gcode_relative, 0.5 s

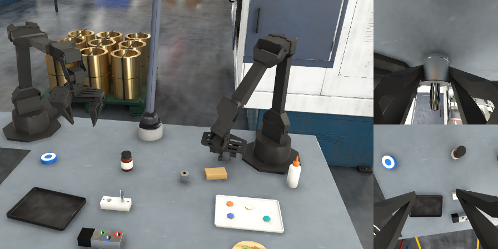R 327 -114 213, -3 4 -100, 2 100 4, 66. L 105 310 26, -63 11 -77, -18 -98 1, 39. Camera 1200 336 724, -87 -14 -48, -17 98 3

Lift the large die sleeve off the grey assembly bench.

T1 G91 G1 X3.2 Y-2.9 Z-8.8 A-0.5 B-2.2 C3.1 S66.0
T2 G91 G1 X-1.7 Y0.6 Z11.4 A0.7 B0.4 C0.0 S29.1
